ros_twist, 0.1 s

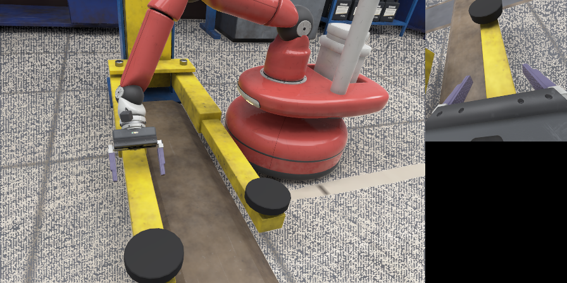R 607 259 167, 1 76 -65, 100 -1 0, 110. Camera 671 885 686, -32 -77 -55, -94 32 9

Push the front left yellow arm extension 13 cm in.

twist: {linear: {x: 0.006, y: 0.215, z: -0.059}, angular: {x: 0.00, y: 0.00, z: 0.00}}
gripper: {position: 0.110}
